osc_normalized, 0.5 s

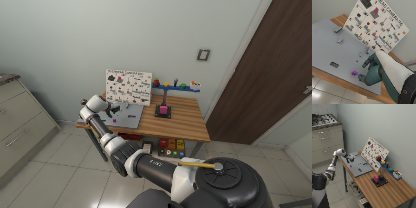R 674 -190 107, 3 -1 -100, 65 -76 3, 13, tips 15 27 124, 15 67 125, 6 44 74, -10 40 66, -22 39 59. Base. Head -41 36. Camera 96 -59 645, 56 -53 -63, -66 -75 5

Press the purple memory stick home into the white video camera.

[0.003, 0.009, -0.117, 0.017, 0.051, 0.048, 0.72, 0.000, 0.000, 0.000, 0.000, 0.000, 0.000, 0.000, 0.000, 0.000, 0.000, 0.000, 0.000, 0.000, 0.000, 0.000, 0.000, 0.000, 0.000, 0.000, 0.000]
